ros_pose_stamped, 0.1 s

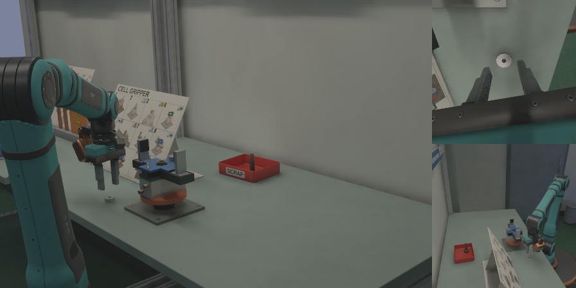R 340 286 58, 0 0 -100, -97 -22 0, 44. Camera -416 -1111 584, 62 74 -26, 76 -65 -4
pose: {position: {x: 0.3401, y: 0.2858, z: 0.0576}, orientation: {x: -0.782, y: 0.623, z: 0.000, w: 0.001}}
gripper: {position: 0.0440}

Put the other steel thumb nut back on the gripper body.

pose: {position: {x: 0.3400, y: 0.2857, z: 0.0542}, orientation: {x: -0.781, y: 0.624, z: 0.001, w: 0.001}}
